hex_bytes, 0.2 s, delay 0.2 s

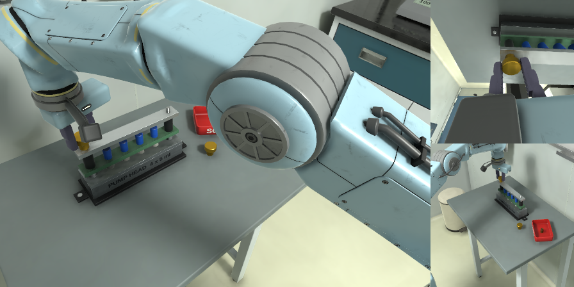R -213 378 376, 0 100 0, 55 0 83, 28. Camera 527, 6 69 72, 100 -8 0

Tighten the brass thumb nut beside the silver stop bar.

84480F8018037FCD08BD6
